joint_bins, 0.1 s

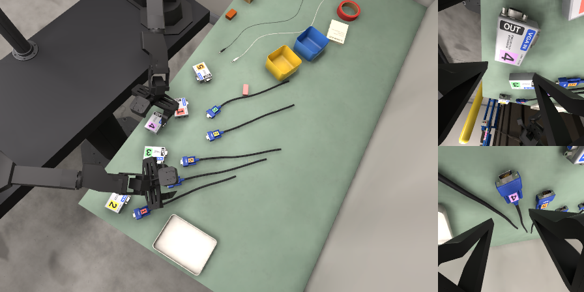R joints 39 45 66 19 34 -22, 542 -29 60, 33 51 -79, -76 64 10, 52. L joints 48 19 106 21 34 -46, 349 89 69, 10 -42 -90, 98 21 1, 66. Camera 732 -132 992, -16 30 -94, 78 63 7

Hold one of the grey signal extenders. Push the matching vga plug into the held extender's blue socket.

128 128 128 129 126 125 202 128 129 128 128 128 128 255
